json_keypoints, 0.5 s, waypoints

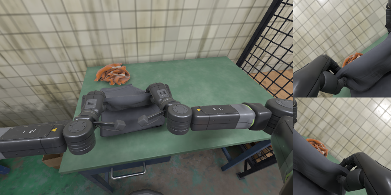R 496 -96 942, 58 8 -81, 80 12 58, 3, tips 17 42 123, 29 59 126, 4 60 127, -13 51 122, -28 52 109. L 485 109 941, 59 -3 -81, -80 4 -59, 2, tips 16 -43 122, 16 -61 126, 3 -59 126, -13 -54 122, -28 -54 109. Base. Head -9 43. Camera 106 -12 1354, 68 -11 -73, -15 -99 1
{"right": {"points": [426.2, -105.8, 1039.2, 486.6, -97.6, 935.2, 504.7, -94.9, 948.4], "thumb": [17.4, 42.0, 122.6], "index": [28.7, 58.7, 126.2], "middle": [3.9, 60.4, 126.9], "ring": [-13.1, 51.4, 121.9], "little": [-28.0, 52.2, 109.1]}, "left": {"points": [414.4, 112.7, 1037.5, 476.6, 109.7, 934.3, 494.3, 108.9, 947.3], "thumb": [16.1, -42.9, 121.7], "index": [15.7, -61.1, 125.6], "middle": [2.6, -58.7, 125.9], "ring": [-12.8, -53.8, 122.2], "little": [-27.5, -53.7, 108.9]}, "base": [0.0, 0.0, 0.000], "head": [-0.149, 0.749]}

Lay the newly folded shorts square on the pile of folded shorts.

{"right": {"points": [389.2, -109.4, 1006.9, 455.4, -100.3, 906.8, 470.9, -98.0, 919.2], "thumb": [20.4, 74.5, 104.6], "index": [19.3, 36.2, 116.2], "middle": [4.7, 45.0, 119.6], "ring": [-12.9, 51.0, 121.5], "little": [-27.8, 52.6, 109.2]}, "left": {"points": [378.2, 110.2, 1005.6, 445.9, 106.6, 906.1, 461.5, 105.9, 918.7], "thumb": [19.7, -72.2, 105.2], "index": [19.9, -37.7, 116.3], "middle": [4.4, -46.5, 120.0], "ring": [-12.5, -53.1, 121.6], "little": [-27.0, -54.4, 108.9]}, "head": [-0.146, 0.749]}
